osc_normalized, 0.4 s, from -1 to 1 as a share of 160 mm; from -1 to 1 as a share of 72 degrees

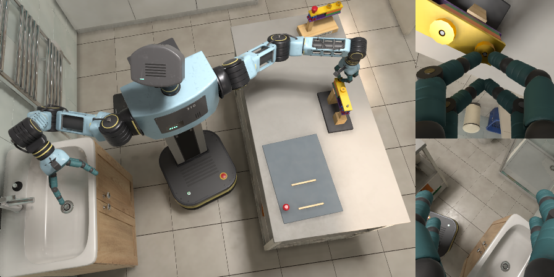R 219 -406 1332, 66 16 -73, 34 -93 10, 112, tips 19 -66 131, 19 66 131, -19 66 131, -19 -66 131. L 152 752 976, -1 8 -100, -98 -18 0, 6, tips 19 11 130, 19 -11 130, -19 -5 130, -19 5 130. Base. Camera 668 -76 2379, -35 10 -93, 44 90 -7

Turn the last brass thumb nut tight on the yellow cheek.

[0.000, 0.000, 0.000, 0.000, 0.000, 0.000, -1.00, 0.000, 0.000, 0.000, 0.000, 0.000, 0.000, 0.000, 0.000, 0.000, 0.000, 0.000, 0.000, 0.024, 0.005, 0.001, 0.000, 0.004, -0.182, 1.00, 0.000, 0.000, 0.000, 0.000, 0.000, 0.000, 0.000, 0.000, 0.000, 0.000, 0.000, 0.000, 0.000, 0.000, 0.000]
